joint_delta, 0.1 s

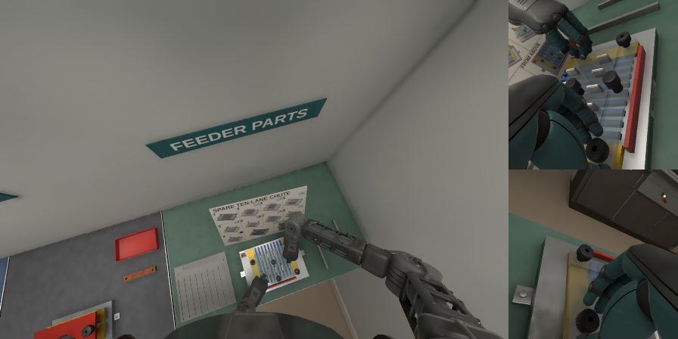R joints 14 35 -73 87 62 -79 -127, 165 -170 61, 0 1 -100, -99 10 0, 30, tips 14 24 124, 24 70 125, 7 69 125, -10 41 65. L joints -38 17 -56 90 -66 -31 62, 15 -22 60, -1 0 -100, -80 59 0, 31, tips 15 -24 124, 23 -70 126, 6 -70 125, -10 -40 66. Torso joints 734. Base. Head 0 69. Camera 216 0 992, 36 0 -93, 0 -100 0

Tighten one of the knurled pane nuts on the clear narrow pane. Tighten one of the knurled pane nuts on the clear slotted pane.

R548459422487437423400499t500500500i500500500r500500500 L450418543447331401749499t500500500i500500500m500500500r500500500 B500500500 E500499
